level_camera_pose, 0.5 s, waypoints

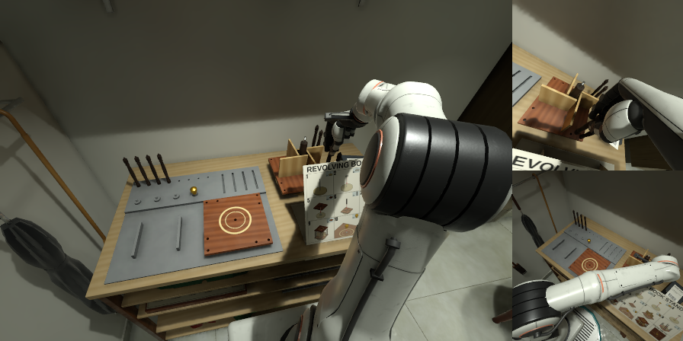R 288 499 667, 1 100 0, -3 0 100, 4, tips 22 53 176, 34 78 178, 9 79 178, -14 61 80, -31 59 72. Base. Camera 1568, 0 67 74, 100 0 0
R572625417501600500497500600004t500500500i500500500m500500500r500500500l500500500 B500500500

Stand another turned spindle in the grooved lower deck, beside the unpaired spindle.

R571631418501600500497500600000t500508497i499495498m500496498l501500500
